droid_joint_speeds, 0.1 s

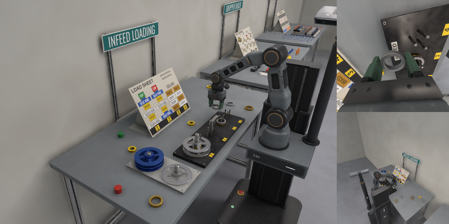R joints 94 8 119 0 53 -94, 31 -367 96, 0 0 -100, 0 100 0, 55. Torso joints 448. Base. Camera 1349 209 824, -72 -51 -48, -57 82 -1

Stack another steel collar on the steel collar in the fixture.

[-0.44, -0.45, 0.47, 0.01, -0.02, 0.44, 0.55, 0.000, 0.000, 0.000, 0.00]
